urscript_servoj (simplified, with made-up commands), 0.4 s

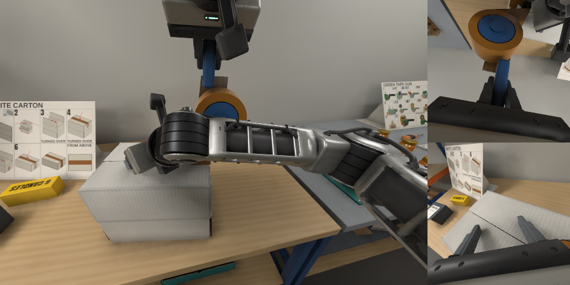R joints 87 8 -79 109 43 -70 60, 439 156 208, 60 58 -56, 70 -72 0, 80. L joints 136 14 -89 94 85 -93 -101, 458 5 411, 77 6 -64, -4 100 5, 22. Torso joints 346. Base. Camera 129 -1 424, 87 -1 -50, -1 -100 0
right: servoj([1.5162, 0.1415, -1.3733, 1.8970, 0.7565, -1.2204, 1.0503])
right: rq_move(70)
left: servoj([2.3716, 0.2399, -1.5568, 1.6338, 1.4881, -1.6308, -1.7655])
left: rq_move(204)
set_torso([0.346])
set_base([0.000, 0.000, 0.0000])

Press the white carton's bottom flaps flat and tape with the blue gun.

right: servoj([1.5319, 0.1277, -1.3643, 1.8986, 0.7978, -1.2624, 1.0539])
right: rq_move(163)
left: servoj([2.3654, 0.2412, -1.5575, 1.6341, 1.4886, -1.6258, -1.7606])
left: rq_move(227)
set_torso([0.345])
set_base([0.000, 0.000, 0.0004])
